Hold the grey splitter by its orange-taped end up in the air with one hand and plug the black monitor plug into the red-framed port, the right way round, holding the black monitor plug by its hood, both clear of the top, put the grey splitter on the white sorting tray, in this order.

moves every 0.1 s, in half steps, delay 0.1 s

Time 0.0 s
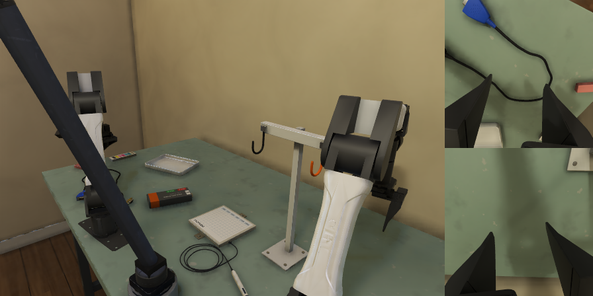C520 R584599396498600498424499564075 L374601504499600500423499564075

hold
L509500495500502500500
L523500486499504503500
L548502472499510504500
L573502460497516505500
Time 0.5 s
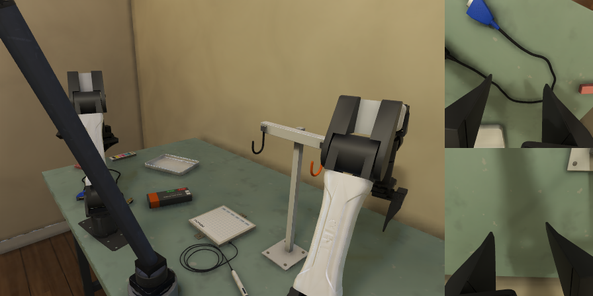C520 R584599396498600498424499564075 L376602503499600499424500565075

L595504449495520506500
L605508442495522506500
L612510435496522508500
L613508431494522508500
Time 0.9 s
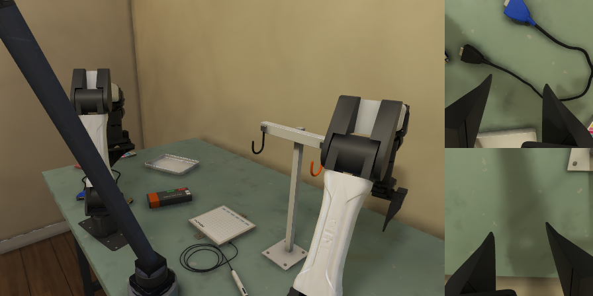C520 R584599396498600498424499564075 L398604491495600496436500577075

L610506430494522508500
L607508428495522510500
L606512429497522509500
L606516429497522511500
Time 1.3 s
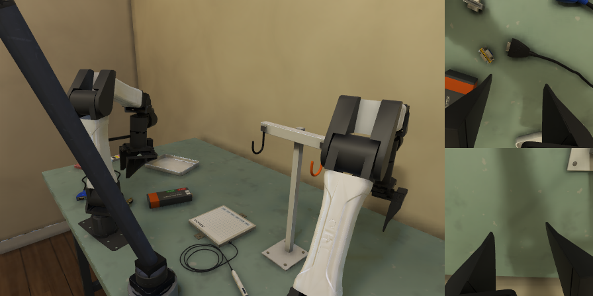C520 R584599396498600498424499564075 L420606479490599493449500586075

L602524432497520511500
L595532436497518509500
L576534447494514508500
L553528460
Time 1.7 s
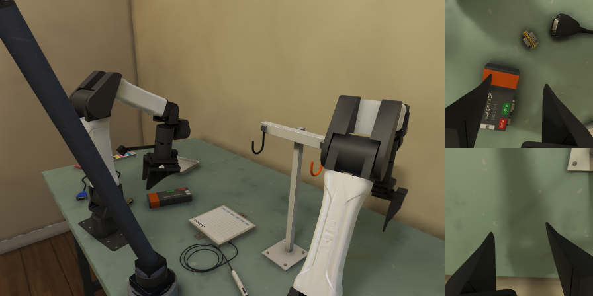C520 R584599396498600498424499564075 L438610468485599494459499591075

L529518478497504505500
L513510488
hold
hold
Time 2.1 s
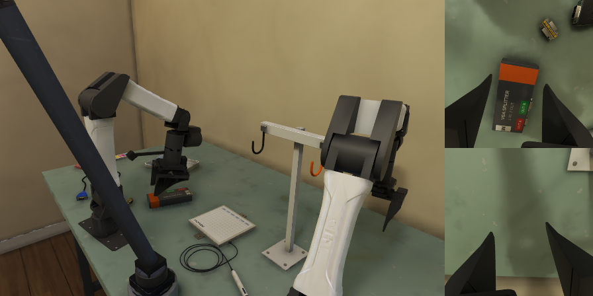C520 R584599396498600498424499564075 L443613464483598493461500592075

L499508498
L501520497497498503500
L503534495497496505500
L501546496
L499550496497498503500
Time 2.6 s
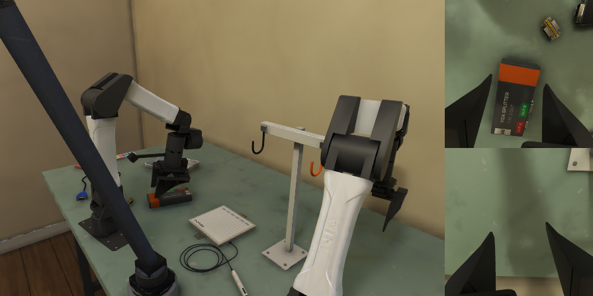C520 R584599396498600498424499564075 L444616464482598492460500592075

L499544496
L499538496
L497524497
hold
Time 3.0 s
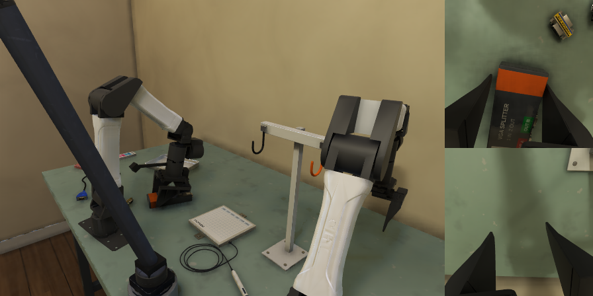C520 R584599396498600498424499564075 L444624464481598491460500592075

hold
L499504496498500501460
L499504496498500501460
L499504496499500503460
hold
L497504499498500501460
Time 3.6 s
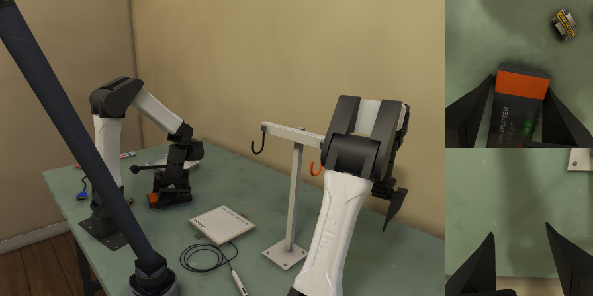C520 R584599396498600498424499564075 L444625464481598491460500592073

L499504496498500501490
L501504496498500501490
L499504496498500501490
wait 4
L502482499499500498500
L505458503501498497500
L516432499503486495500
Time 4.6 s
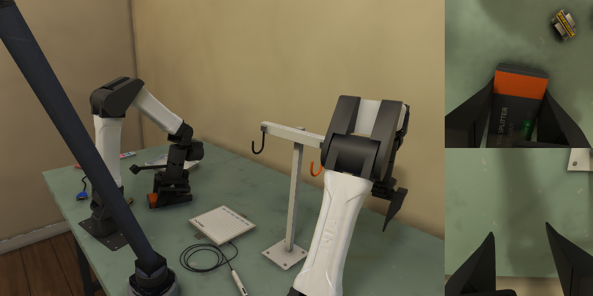C520 R584599396498600498424499564075 L443624464480598491460501592062

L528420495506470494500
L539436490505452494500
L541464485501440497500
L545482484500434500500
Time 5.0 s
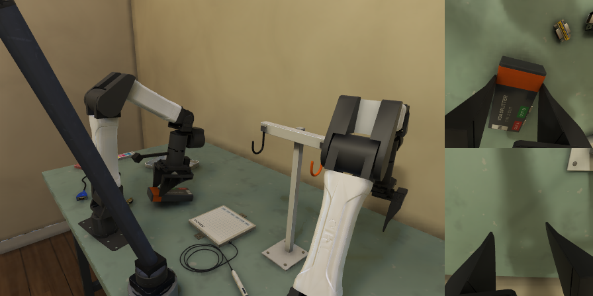C520 R584599396498600498424499564075 L448612463485598488440500580063

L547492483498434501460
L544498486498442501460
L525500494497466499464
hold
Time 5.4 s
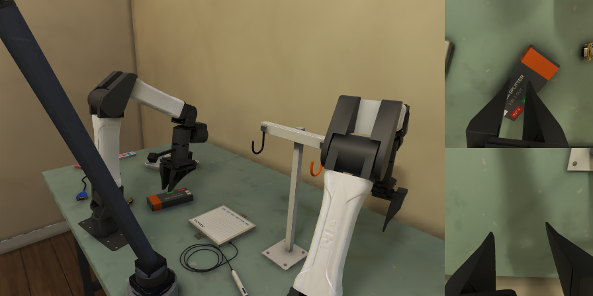C520 R584599396498600498424499564075 L456610460490598483414500550002

L505500503
R500500500 L498500501500502500540
L491500499500508500540
L483498499503518501540
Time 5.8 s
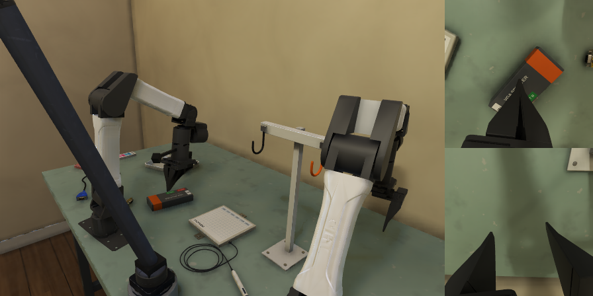C520 R584599396498600498424499564075 L456610459491598483413500550011

L472498498503532501540
L464498499500544500535
L458504499500552500500
L456508499501550502500
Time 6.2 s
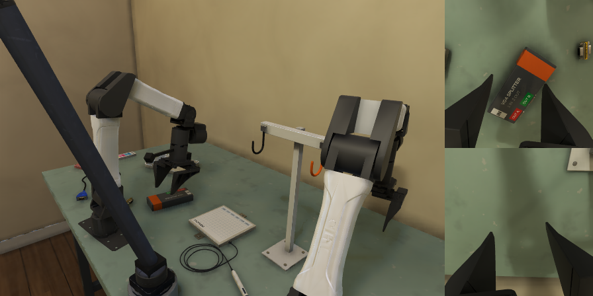C520 R584599396498600498424499564075 L451611460487598485426500568075

L460512500503538501500
L470512503502526499500
L482508502
hold
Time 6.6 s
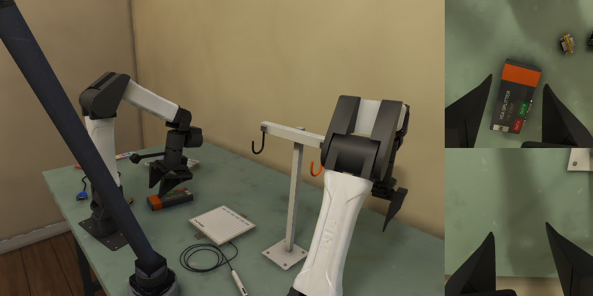C520 R584599396498600498424499564075 L445613460483598489444500583075

hold
hold
L500516506499504503500
L501532510
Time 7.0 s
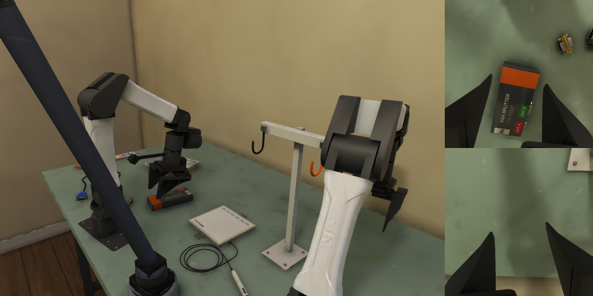C520 R584599396498600498424499564075 L444614460483598489445500583075

L501546510497504505500
L498548507
L497544503
L494536500
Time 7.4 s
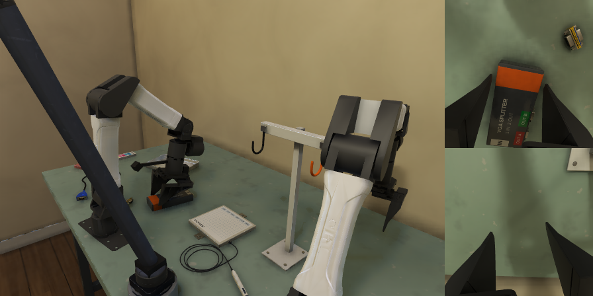C520 R584599396498600498424499564075 L445622461482598488446500584075

L494522500501502502500
L494512500
hold
L496504499499502503460
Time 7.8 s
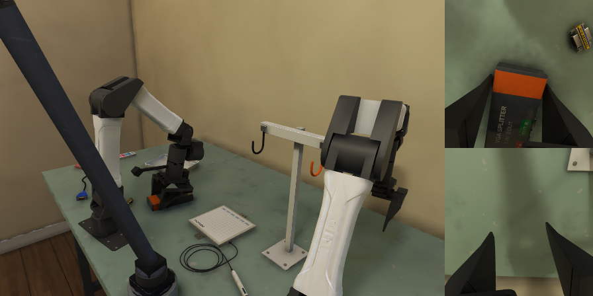C520 R584599396498600498424499564075 L445624461482598489446500584075

L496504499499502503460
L494504500499500503460
L496504501501502502490
L496504501499502503490
L494504502499502503490
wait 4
L499478503502500499500
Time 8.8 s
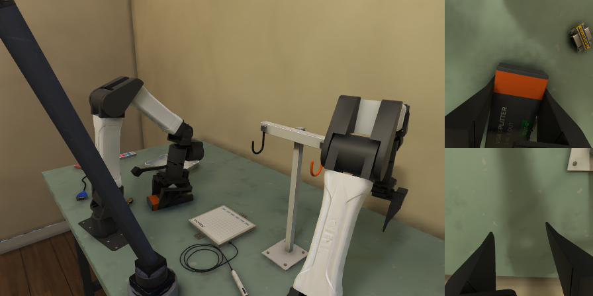C520 R584599396498600498424499564075 L445624461482598488447500585062

L504454505504498499500
L518428503505484496500
L531422499505464494500
L542438493503446495500
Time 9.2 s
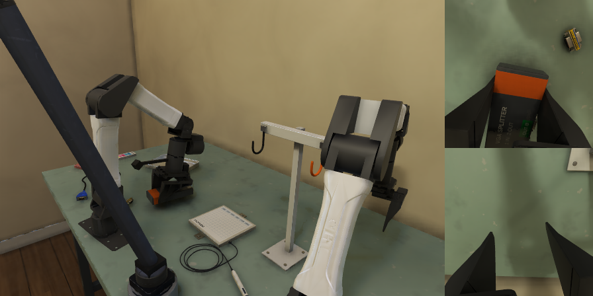C520 R584599396498600498424499564075 L447615461484598487438500578062

L547464489499434498500
L549484491500430500500
L553494490500428500500
L551502488498430501500
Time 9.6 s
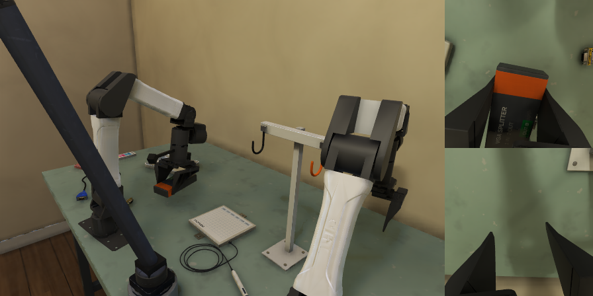C520 R584599396498600498424499564075 L457611458491598482410500544062

L550510486496430501500
L546530486496438499500
L536548487496450499500
L520556490494470502500
